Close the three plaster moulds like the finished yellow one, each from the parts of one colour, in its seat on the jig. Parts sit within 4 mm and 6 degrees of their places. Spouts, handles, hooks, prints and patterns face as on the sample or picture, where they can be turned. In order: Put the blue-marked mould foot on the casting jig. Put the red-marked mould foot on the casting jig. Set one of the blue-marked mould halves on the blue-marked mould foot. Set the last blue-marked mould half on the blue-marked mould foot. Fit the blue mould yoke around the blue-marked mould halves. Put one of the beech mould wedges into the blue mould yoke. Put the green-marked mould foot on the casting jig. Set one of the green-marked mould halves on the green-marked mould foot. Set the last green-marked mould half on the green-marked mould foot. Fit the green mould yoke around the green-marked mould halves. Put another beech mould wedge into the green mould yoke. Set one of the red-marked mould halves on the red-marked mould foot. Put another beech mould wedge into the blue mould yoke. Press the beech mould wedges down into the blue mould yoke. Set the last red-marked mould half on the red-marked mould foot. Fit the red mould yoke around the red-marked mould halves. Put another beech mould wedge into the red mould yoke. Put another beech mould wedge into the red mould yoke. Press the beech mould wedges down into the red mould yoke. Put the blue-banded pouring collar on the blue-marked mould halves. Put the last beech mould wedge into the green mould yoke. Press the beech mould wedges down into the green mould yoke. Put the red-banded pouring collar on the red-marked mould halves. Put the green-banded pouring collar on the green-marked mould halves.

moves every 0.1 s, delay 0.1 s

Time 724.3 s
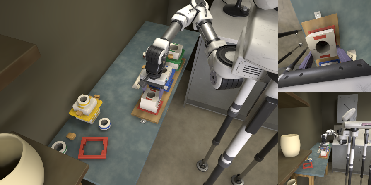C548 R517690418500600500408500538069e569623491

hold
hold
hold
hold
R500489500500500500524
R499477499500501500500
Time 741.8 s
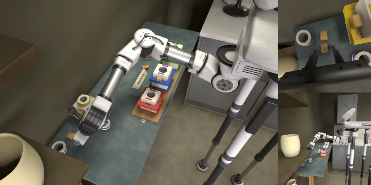C548 R439699365457588518539500592044e507626431

R501495500510500523500e496503488
R502496498507500517500e495512495
R502498499503500509500e496511497
hold
hold
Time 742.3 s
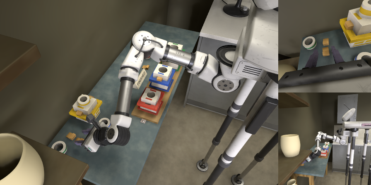C548 R440697364424558531539500592044e505626426

hold
hold
hold
R498510501501500500496
R497519501
R497522500
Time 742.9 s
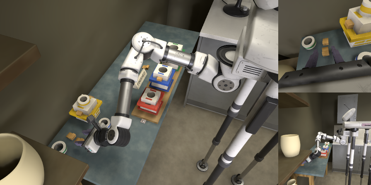C548 R440699365424557532539500592044e505627425

R499519500
R500511500
hold
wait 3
R500500500500500499460
hold
